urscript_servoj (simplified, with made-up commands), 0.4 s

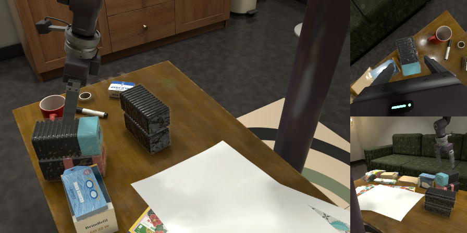R joints 9 88 27 75 82 -23 -97, 592 50 229, 32 -1 -95, -2 -100 0, 97. Camera 426 722 720, -9 -77 -64, -99 13 -2
servoj([0.1554, 1.5381, 0.4635, 1.3139, 1.4309, -0.4065, -1.6918])
rq_move(30)

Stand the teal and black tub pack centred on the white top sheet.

servoj([0.1544, 1.5505, 0.4606, 1.2984, 1.4136, -0.3945, -1.6748])
